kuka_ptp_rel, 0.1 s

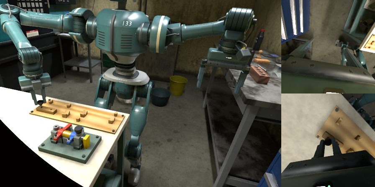R joints 105 55 -123 117 -92 68 9, 396 -244 59, 0 0 -100, -77 64 0, 23. L joints 4 104 6 104 106 -96 16, 357 468 252, 0 0 -100, 0 -100 0, 110. Torso joints 388. Base. Camera 936 335 488, -86 -19 -47, -26 96 7

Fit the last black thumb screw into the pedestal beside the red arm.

R: PTP_REL {A1 0.57, A2 -1.56, A3 1.45, A4 -0.90, A5 1.58, A6 1.20, A7 -7.04}
R: GRIP(13.5)
